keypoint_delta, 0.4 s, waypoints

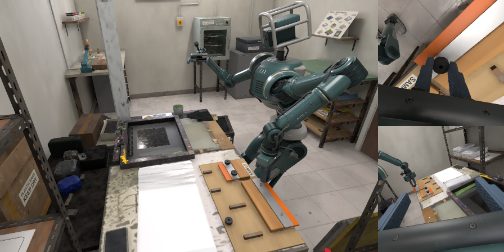R 50 326 1483, -15 7 -99, -99 5 15, 110. L 298 626 723, 0 100 -1, -70 0 -71, 25. Base. Camera 701, -1 47 88, 100 2 0

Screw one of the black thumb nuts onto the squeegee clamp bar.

R500500500 L504500498533500513467500489 B500500500
